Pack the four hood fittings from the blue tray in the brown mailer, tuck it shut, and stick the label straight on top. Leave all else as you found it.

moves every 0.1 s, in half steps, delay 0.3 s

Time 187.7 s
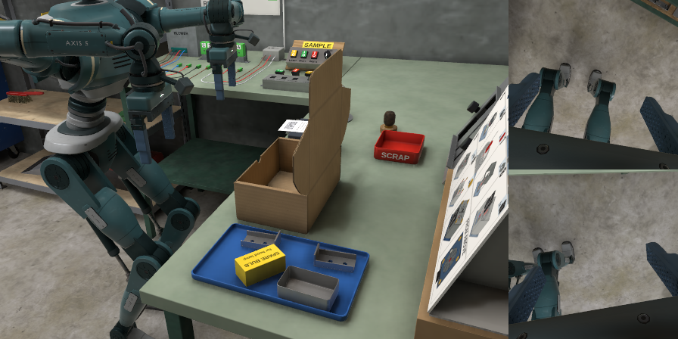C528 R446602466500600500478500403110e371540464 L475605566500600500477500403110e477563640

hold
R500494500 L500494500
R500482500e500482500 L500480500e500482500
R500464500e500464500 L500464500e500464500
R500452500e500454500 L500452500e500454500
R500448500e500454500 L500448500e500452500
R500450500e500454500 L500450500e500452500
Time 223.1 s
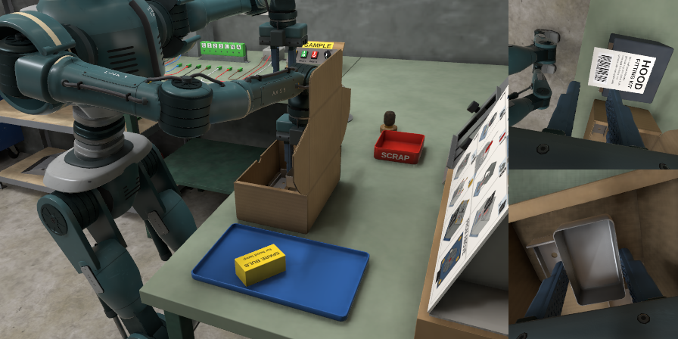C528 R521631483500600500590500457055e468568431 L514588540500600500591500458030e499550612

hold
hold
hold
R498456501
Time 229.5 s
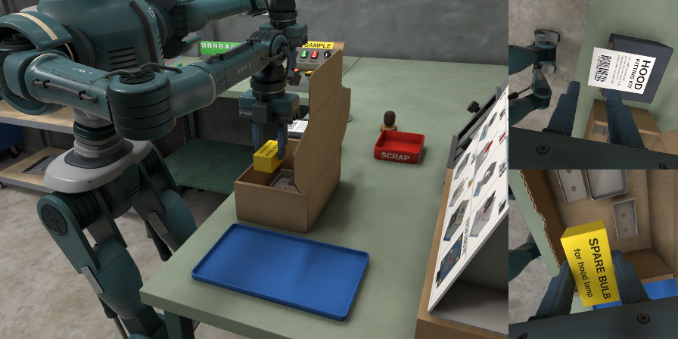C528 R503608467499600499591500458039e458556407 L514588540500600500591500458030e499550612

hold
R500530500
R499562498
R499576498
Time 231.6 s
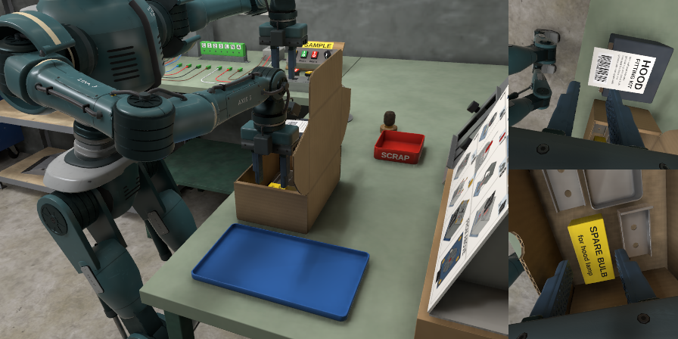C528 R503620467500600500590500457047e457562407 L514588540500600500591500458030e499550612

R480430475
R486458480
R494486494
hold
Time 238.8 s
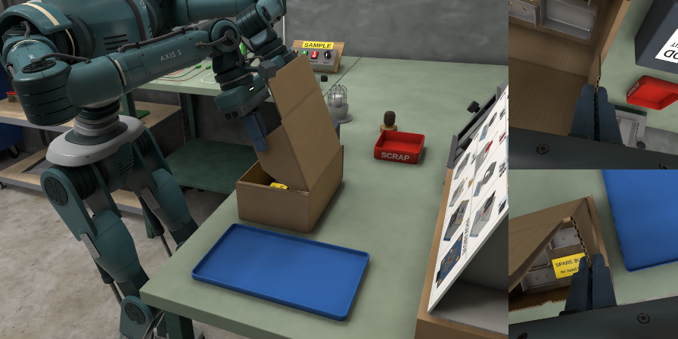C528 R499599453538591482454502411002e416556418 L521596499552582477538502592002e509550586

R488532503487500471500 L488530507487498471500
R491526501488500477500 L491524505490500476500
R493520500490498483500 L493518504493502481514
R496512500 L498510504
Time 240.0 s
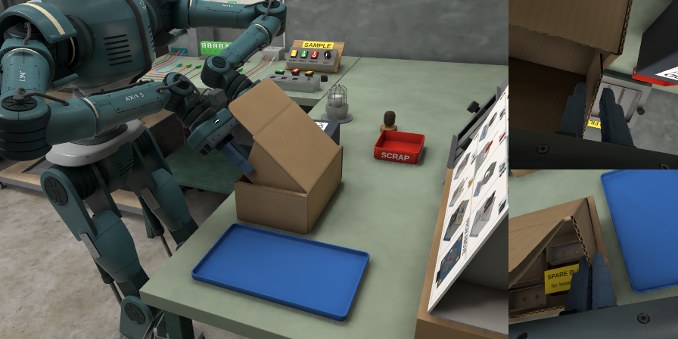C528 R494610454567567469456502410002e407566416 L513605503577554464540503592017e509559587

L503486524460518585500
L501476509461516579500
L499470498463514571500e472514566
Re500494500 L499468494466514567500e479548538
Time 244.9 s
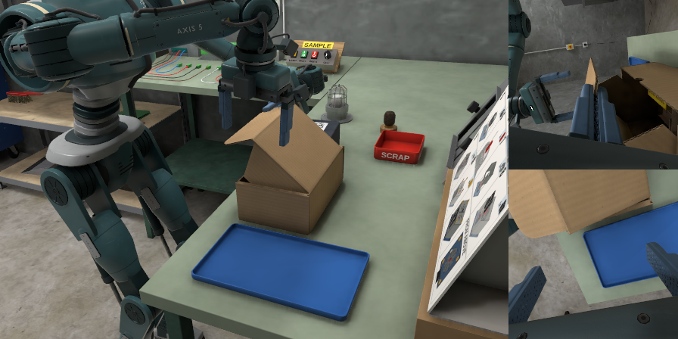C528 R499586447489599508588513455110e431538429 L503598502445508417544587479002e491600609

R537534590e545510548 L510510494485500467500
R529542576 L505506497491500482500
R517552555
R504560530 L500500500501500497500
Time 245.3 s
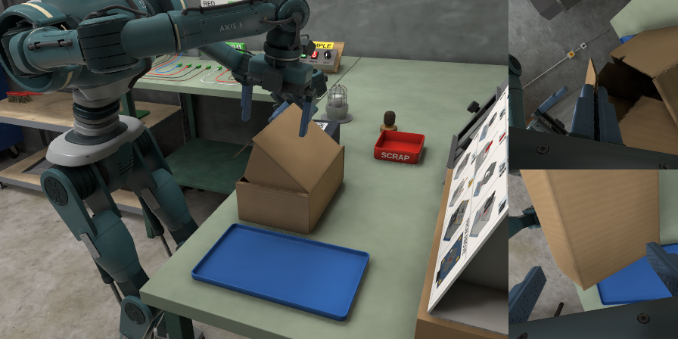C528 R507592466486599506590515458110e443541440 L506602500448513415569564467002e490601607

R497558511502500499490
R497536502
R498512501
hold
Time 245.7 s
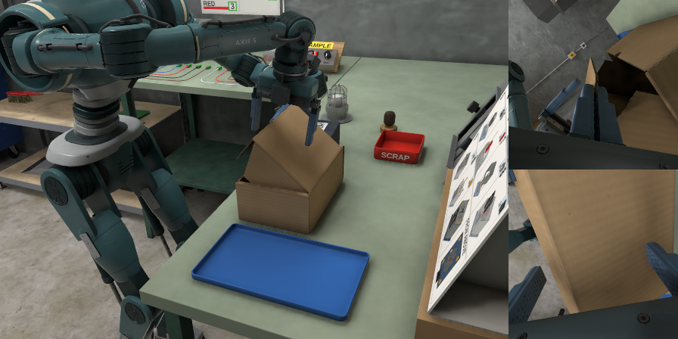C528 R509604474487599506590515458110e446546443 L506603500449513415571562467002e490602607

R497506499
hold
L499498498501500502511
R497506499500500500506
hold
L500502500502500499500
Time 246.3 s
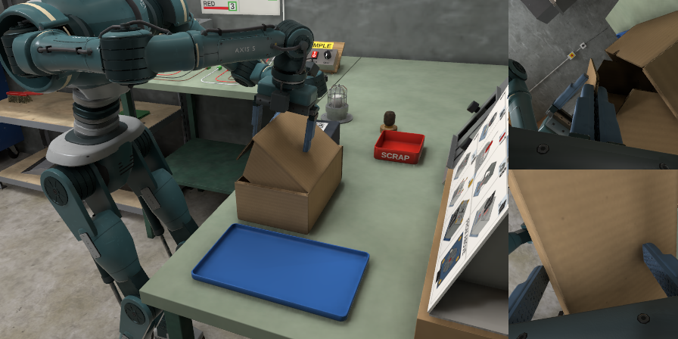C528 R509605474487599506590514458103e446547443 L506603500449513415572561467002e490602607

R497504499500500504506 L505502504
L519494528
R499506498 L537482557
R502510496499500498500 L538456563
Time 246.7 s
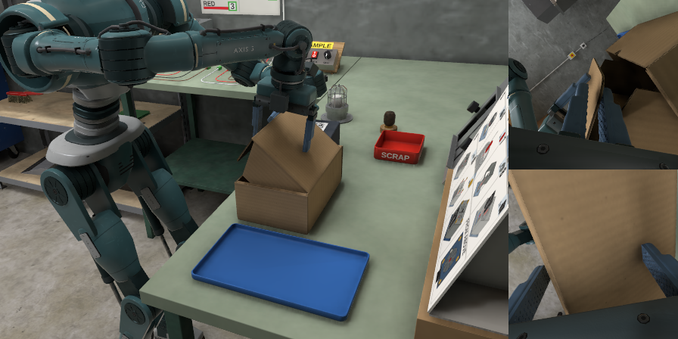C528 R509605474489599506590513458101e446547442 L506602500449513415572561467013e490601607

R506512494497500495490 L532438549
R509512492496500493489 L518454526
R508512493497500495486
R508510493498500497500 L500498500
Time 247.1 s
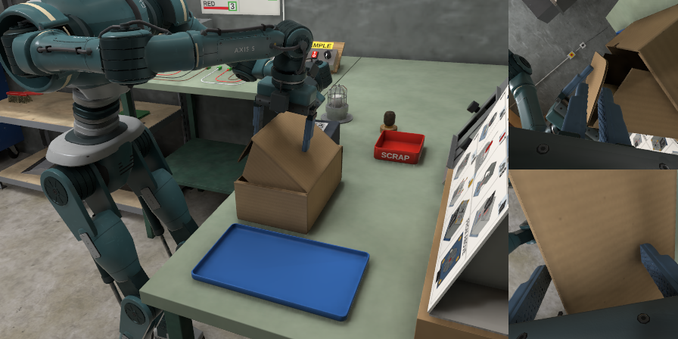C528 R509605474490599505590511458095e446547442 L512596511449514415572561467013e492596614

R506508494500500500490
R504508495500500500500
hold
hold
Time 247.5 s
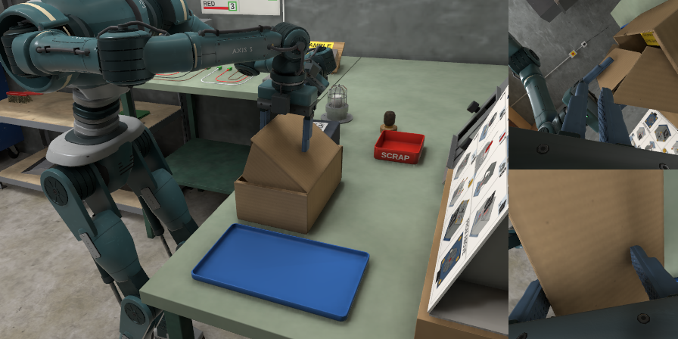C528 R511606473495600503591506458075e445547442 L514592513449514415572561467013e492595615

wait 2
L502502499
L503502498
L503502498
hold
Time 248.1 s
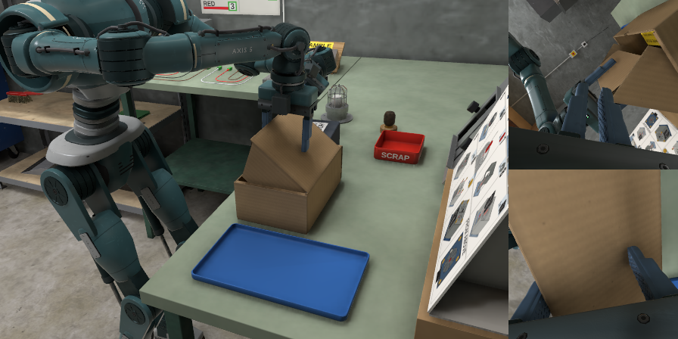C528 R511606473495600503591505458073e445547442 L514592513449514415572561467013e492595615

hold
R497514499497500495500e493492492 L493518516521500469521
R496520500492500486500e484494481 L487536533539500437500
R493528500488500479500e481500476 L489538544547500423500
R493532500486500473500 L490538546549500422500
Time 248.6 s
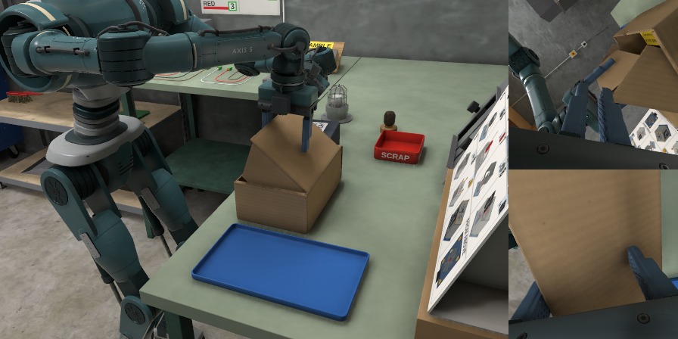C528 R511606473496600503591505458073e445546441 L514592513449516415573560468014e493593617

R495532499486500473500 L492532545548500425500
R495530499489500478504 L490528546548502425500
R491520501498500497500 L489522548550502423500
R486508504507500515519 L490518550550500423500
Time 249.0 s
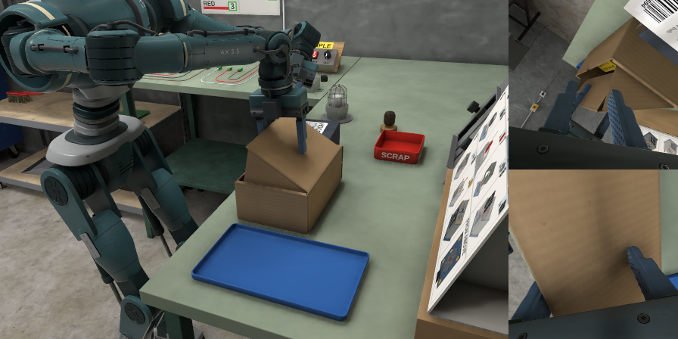C528 R510611474515599493589484458072e440546435 L511601522474567431597519483034e495580628

R483502506510500524500 L493512551548500425500
R484500505512500523523 L495510545545502427500
R487498505512502523500 L504516530534500444500
R487498505511502522500 L513524513522500466500
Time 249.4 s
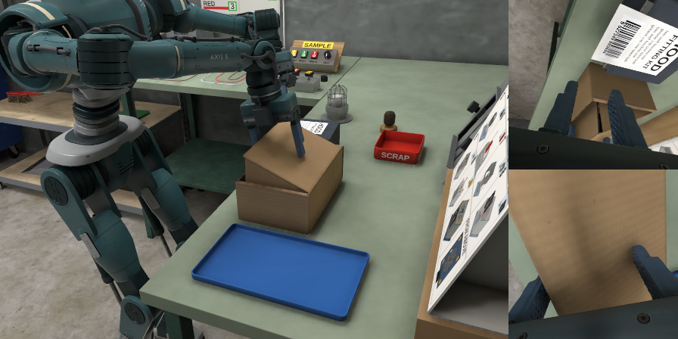C528 R508613475516598493589482458091e440547435 L508605533521589460593470480034e498574627

R490506503507500515500 L512520504510500485500
R492516502
R492524502
R492532502
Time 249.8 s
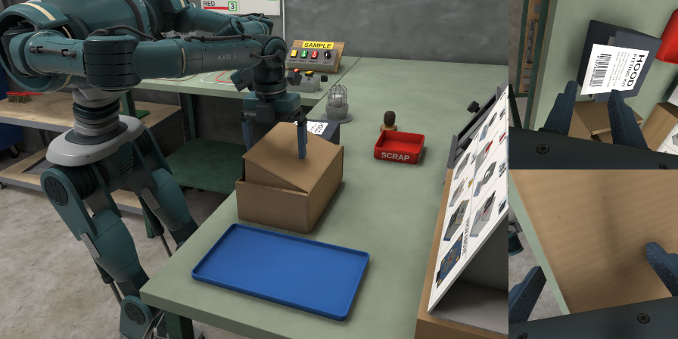C528 R506612476502600500590498457110e441548437 L509609539552583479577444470034e500575622

R494532501
R496528500e505508504
R496522500
R496514500
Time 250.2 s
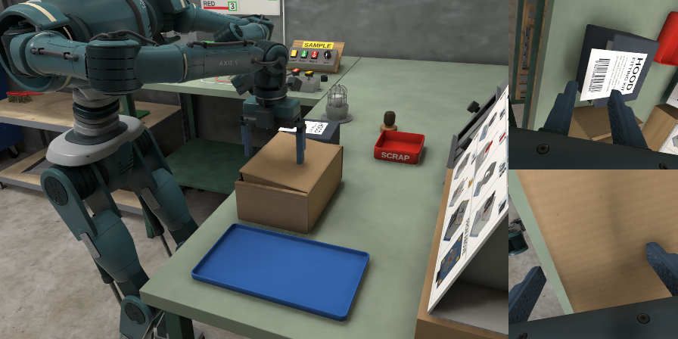C528 R505616476501600500590499457110e441550437 L509609539552583480577444470034e500575622

R496490500
R496460500
R500434500
R500430500
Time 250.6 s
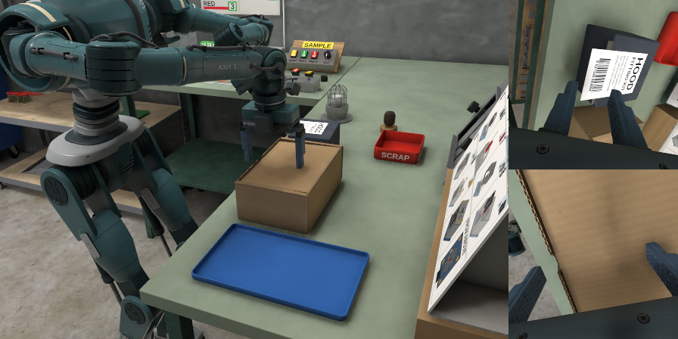C528 R505617476502600499590497457110e441549436 L509609539552583480577444470034e500576622

R500458500
hold
hold
hold
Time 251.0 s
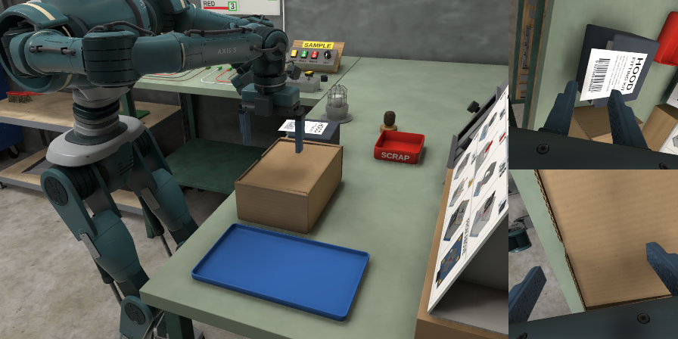C528 R504605476501600500590500457110e441544436 L509609539552583479577444470034e500576622

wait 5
R501502474500500500460e489494490 L515522493
R499502447500500500460 L528544488
R499502433500500500460 L531550486
R499502436500500500460 L528542488
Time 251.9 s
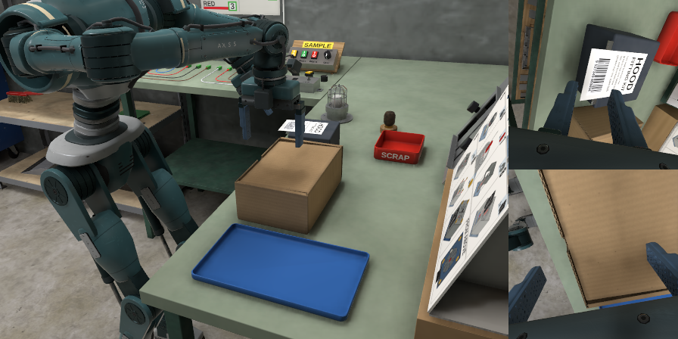C528 R504605476500600500590500457110e440544436 L510610538552583479577444470034e499576622

R499502436500500500460 L525522492
R499502436500500500460 L521500492
R499502436500500500460 L513484495
R500500437500500500464 L505478497
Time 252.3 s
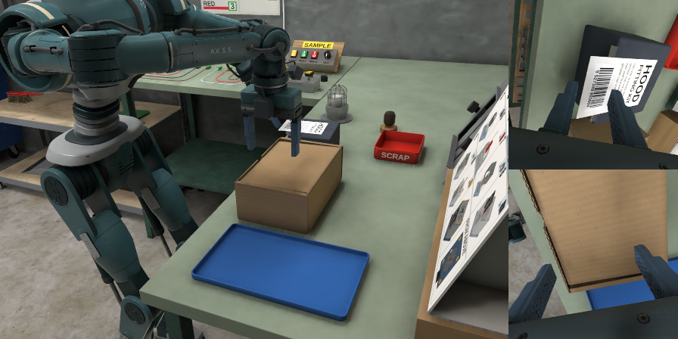C528 R504605462500600500590500457077e435545431 L516619536552583480578444470034e499579621

R501502436e484498489 L500476500
R499502440 L500478500
R499500463 L501488502
R499500487
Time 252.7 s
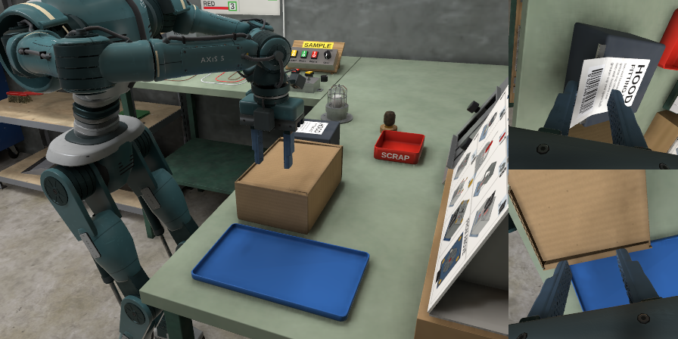C528 R504605448500600501590500457041e431546428 L518616535552583479577444470034e499577620

L500500500
L500500500500500500466
hold
hold
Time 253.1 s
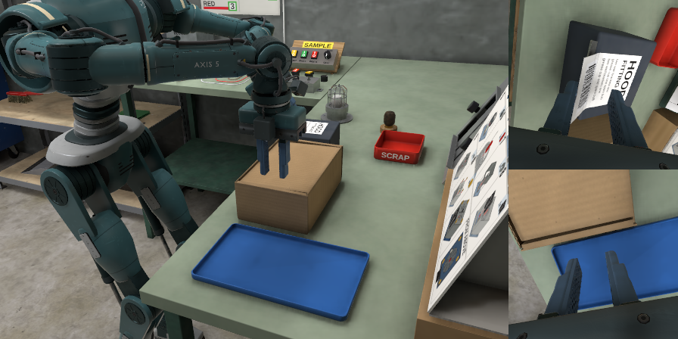C528 R504605441500600500590500457028e430546427 L518614535552583479577444470034e500577620

hold
hold
hold
hold
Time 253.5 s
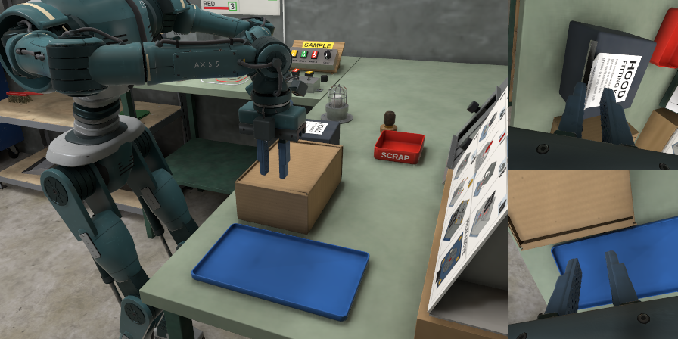C528 R504606441500600500590500457028e430546427 L518614535552583479577444470008e500577620

hold
L505486497
L510472497
L513464495
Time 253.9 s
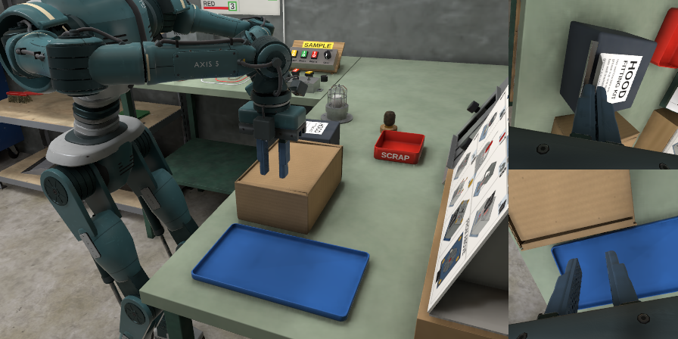C528 R504605441500600500590500457028e430546427 L518614535552583480577444470000e500577620

L513462495
L511454496
L507448496
L502440499
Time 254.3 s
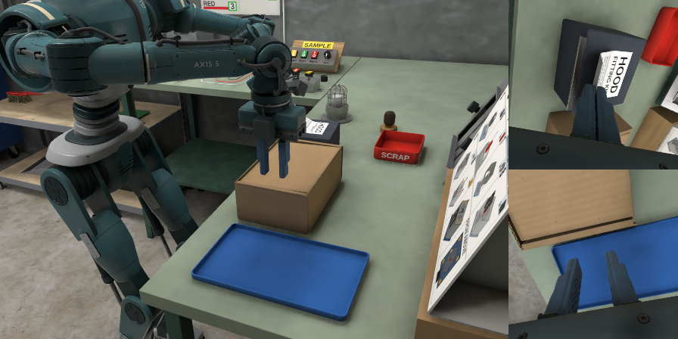C528 R504606441500600500590500457028e430546427 L520608534552583480577444470000e501574619

L497434495
L491440466499502494500
L486454434495504487500
L484470412491504482500e518490414
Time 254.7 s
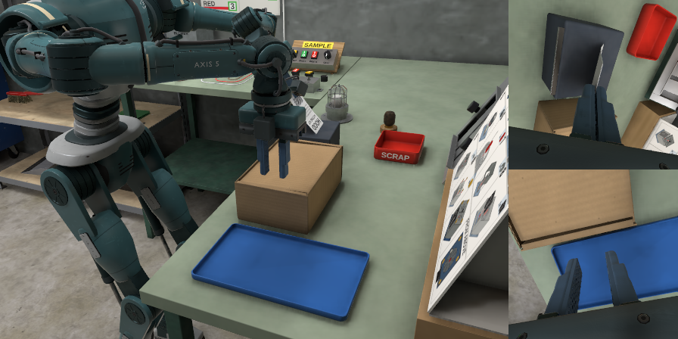C528 R504606441500600500590500457028e430546427 L521596534552583479577444470000e504568616

L484480400492504479500e518470410
L484490395492504479500e513470408
L483498398491504482500e506468413
L486506406493504485500e498478415
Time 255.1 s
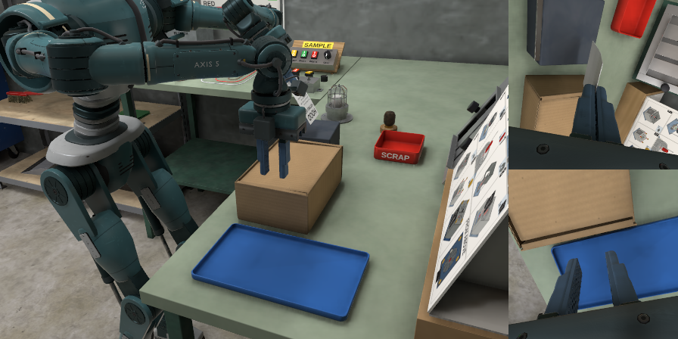C528 R504605441500600500590500457028e430546427 L518587519560576475571435471000e508564599

L487510412493504485500e493482422
L486516415493504488500e489484427
L485518416494502490500e485492428
L485524416494502490500e479504426
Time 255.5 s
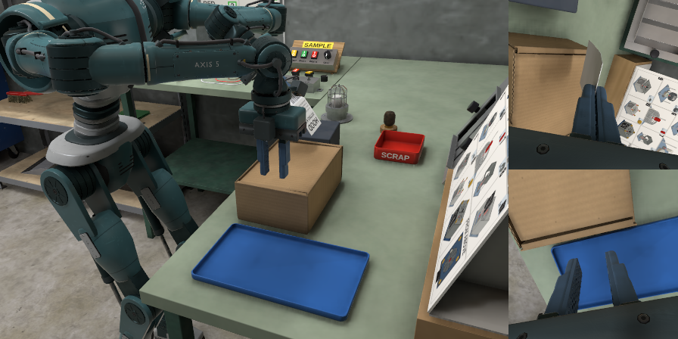C528 R504606441500600500590500457028e430546427 L515587497568567470561425473000e508559580

L486522422496504489500e478486432
L492512451e485484460
L498502485e496492489
L501502502498500501500e502496503
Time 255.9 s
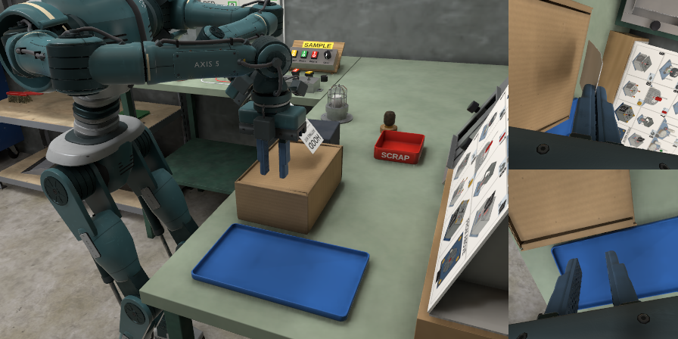C528 R504606441500600500590500457028e430546427 L512591479573559466554419475000e504557564

Le502500503
hold
hold
hold
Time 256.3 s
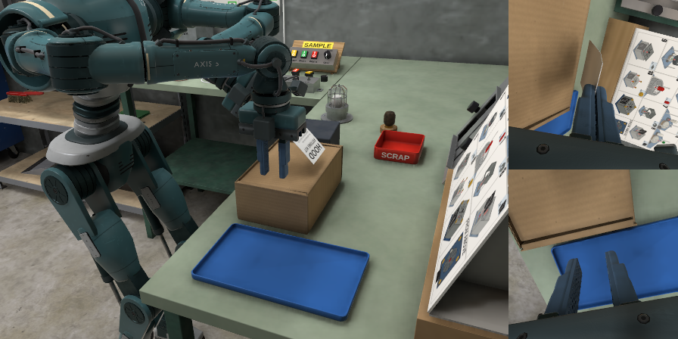C528 R504606442500600500590500457028e430546427 L512592475574557465552418476000e503556562

L498500501
hold
hold
hold
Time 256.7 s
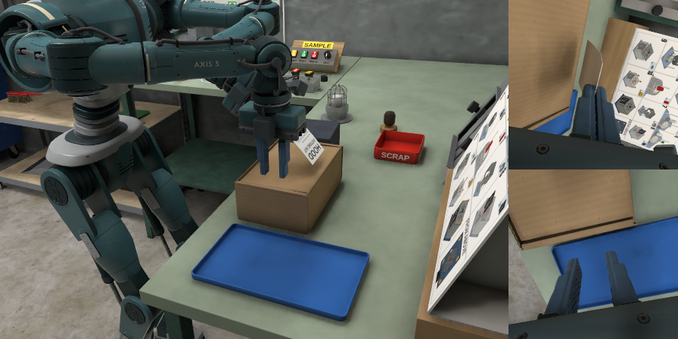C528 R504605442500600500590500457028e430546427 L511592475574557465552418476000e503556562

L500520500
L498540501
L491544505
L484540508e498506497
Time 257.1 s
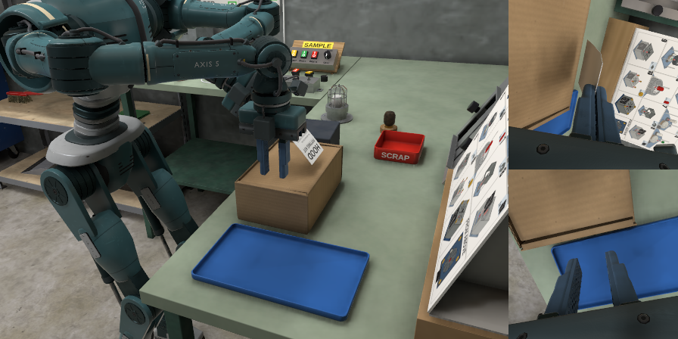C528 R504606441500600500590500457028e430546427 L511592475574557465552418476000e503556562

L480536510e497490490
L482534509
L485534507
R503500505 L487534505e497508495
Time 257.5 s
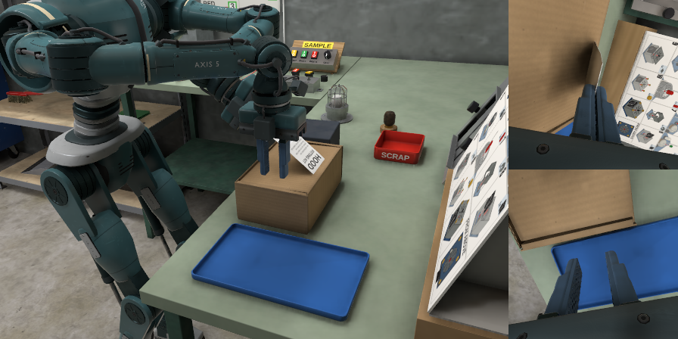C528 R504605442500600500590500457028e430546427 L509602476574557465552418476000e503558562

R516502527 L491530505e496494489
R531504551499500498500 L497524502500500500514e497490490
R537504566498500497500 L500514500e498500497
R538504568
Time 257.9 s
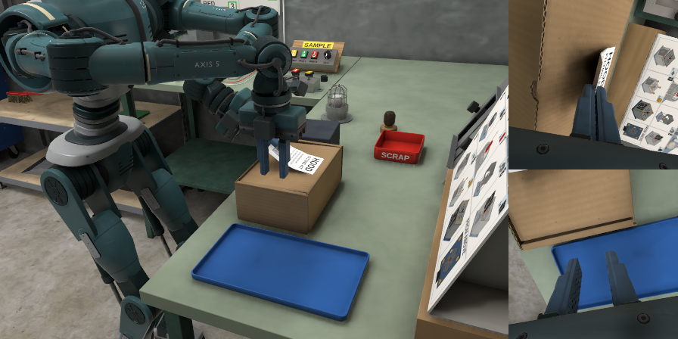C528 R505606442500600500590500457028e432546428 L506609478574557465552418476000e502559560

R537506566499500498500 L498498501
R538506563499500498500 L498494504
R536508564498500497500 L484480512
R531514563 L471468525500500500540
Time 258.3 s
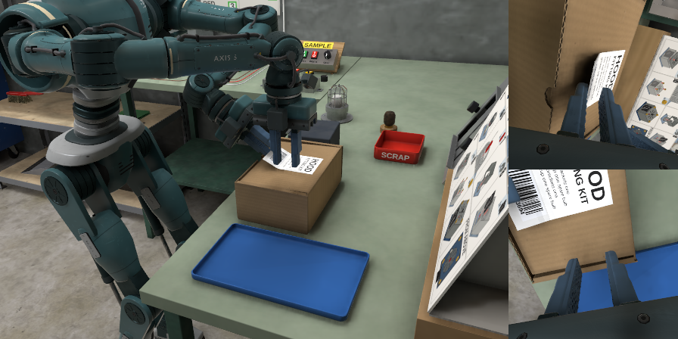C528 R512607456502600499590498457028e441546436 L505611478574557465552418476014e502559560

R514526547e518510526 L484460547501500502540
R498538527e504512507 L512456570502500503540
R493540511e499514498 L530458580503500505540
R498532504499500498500 L536462583504500507537
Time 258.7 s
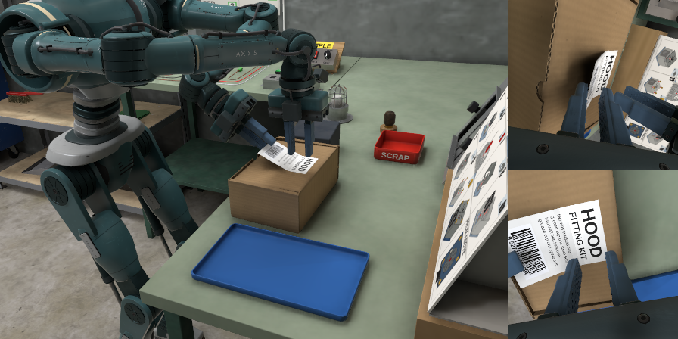C528 R519609470503600498590497457028e448548445 L501607482574558464552418475019e503556563

R499522498 L539466584505500509500
R499514498 L542468585505500509500
R499514498 L543470584503498510500
R499510498 L543474584504498511500
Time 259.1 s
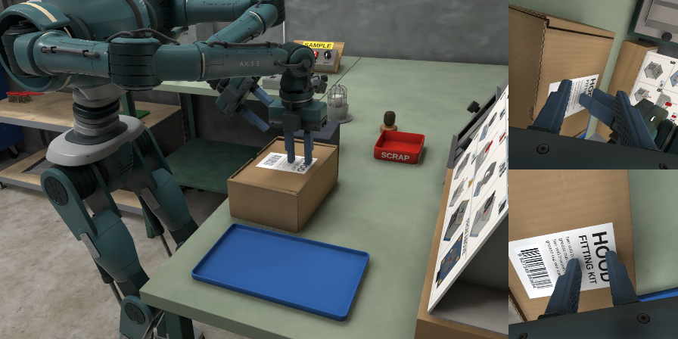C528 R519617472504600498590496457028e448551445 L508598499571561466555421473055e509549583

R499496498 L543474584506500510500
R494484501 L540474579506500510500e477478602
R469482514 L524482548
R445494526
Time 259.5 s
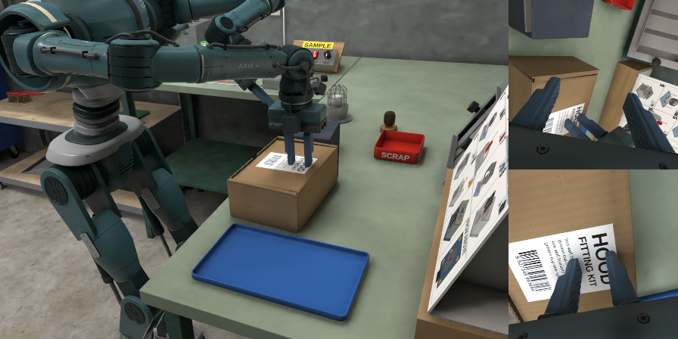C528 R519617472504600498590496457027e448551445 L516591518566568468561426471070e507545608

R456512520
R484522508
R497522502e500506500
R498514501e501500502
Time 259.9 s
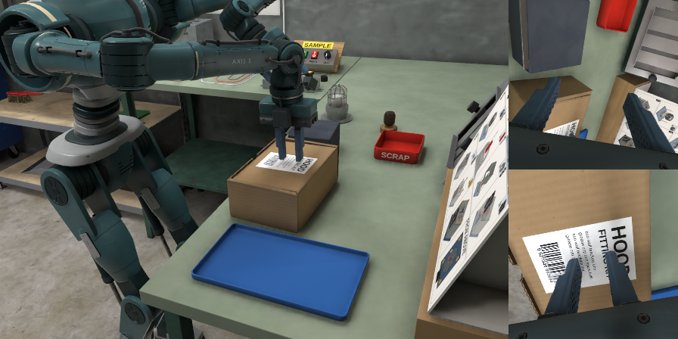C528 R511615476504600498590495457028e444550440 L521588526564571469564429470070e505543615

hold
R500508500
R500484500
R497456499
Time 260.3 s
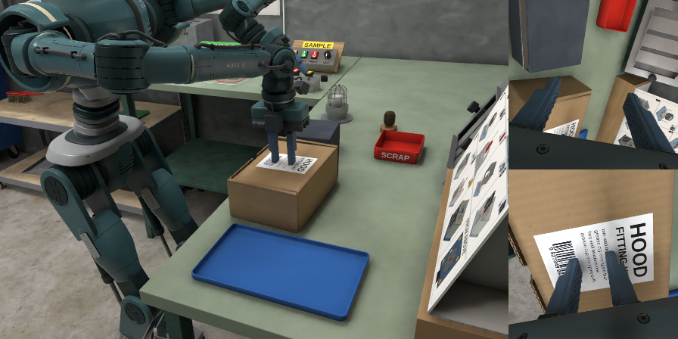C528 R510617476504600498590495457027e444550440 L520588526564570469564429470070e505543615

R488436484
R476436468500500500540
R465444446500500500540 L500500500
R456452435500500500540e446472453
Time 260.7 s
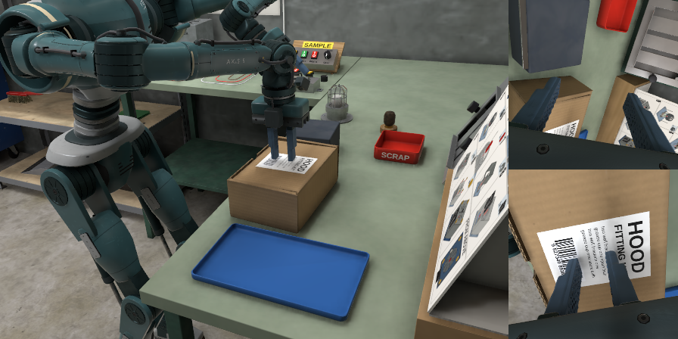C528 R510611476504600498590496457028e442546438 L521588526564571469564429470070e505543615

R452456431501500502532e439472453
R449454430
R452454431
R455460436500500500500
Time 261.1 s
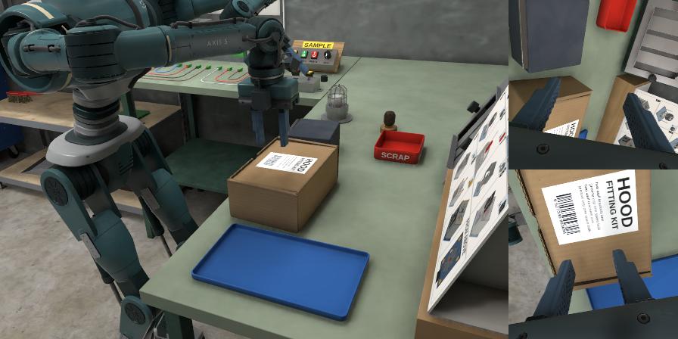C528 R501599464504600498590495457052e431540428 L521588526564571469564429470070e505543615

R471476459
hold
R502498499
hold
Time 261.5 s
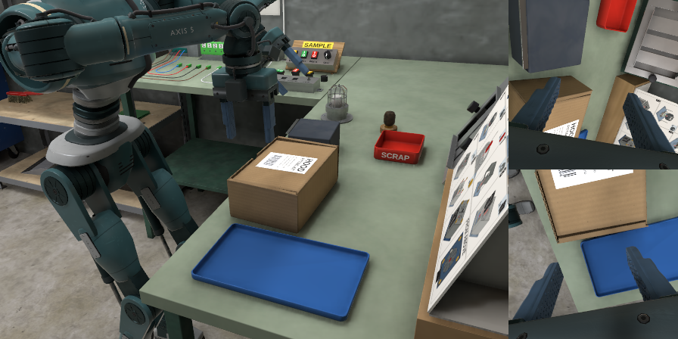C528 R491590450504600498590496457070e420538421 L521588526564571469564429470070e505543615

hold
hold
hold
hold
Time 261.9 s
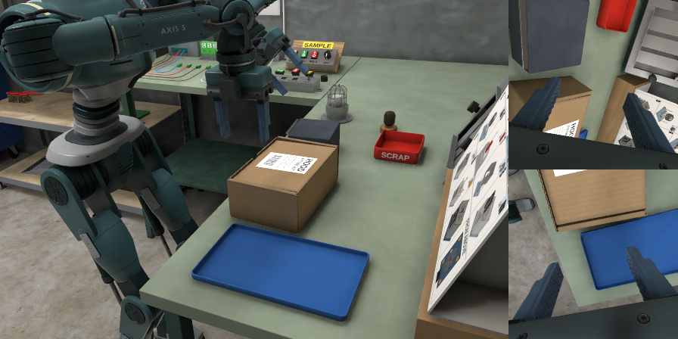C528 R491590449504600498590496457070e420538421 L521588526564571469564429470070e505543615

hold
hold
hold
hold
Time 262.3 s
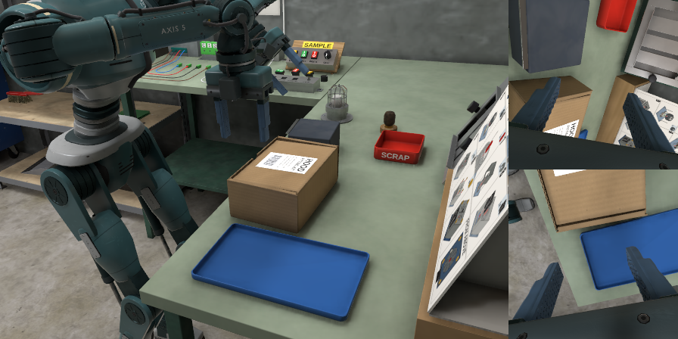C528 R491590449504600498590496457070e420538421 L521588526564571469564429470070e505543615

hold
hold
hold
hold
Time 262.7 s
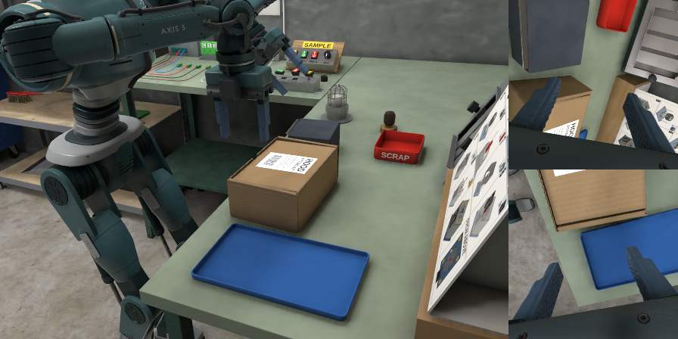C528 R491590449504600498590496457070e420538421 L521588526564571469564429470070e505543615

done
